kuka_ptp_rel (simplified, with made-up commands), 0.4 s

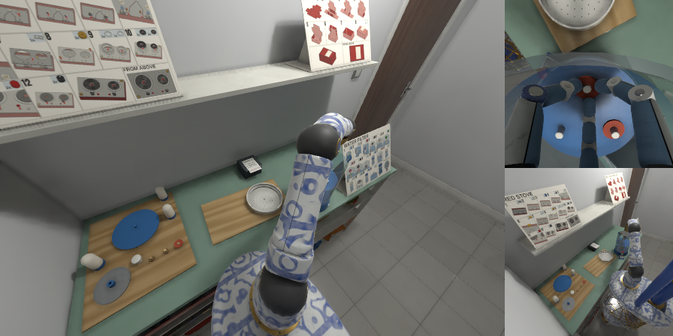R joints 47 40 -22 76 28 78 -13, 366 -414 1055, 15 25 -96, 50 -86 -14, 21, tips 0 -19 146, 15 9 145, -16 10 145. Torso joints 593. Base. Camera 12 109 1622, 63 -36 -69, -50 -87 0

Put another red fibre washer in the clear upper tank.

PTP_REL {A1 0.01, A2 0.05, A3 0.00, A4 -0.06, A5 0.01, A6 0.03, A7 0.01}
GRIP(30.5)
SET_thumb({thumb_x 0.0, thumb_y -10.5, thumb_z 2.4})
SET_index({index_x 11.2, index_y 6.1, index_z 3.9})
SET_middle({middle_x -10.2, middle_y 5.8, middle_z 4.0})
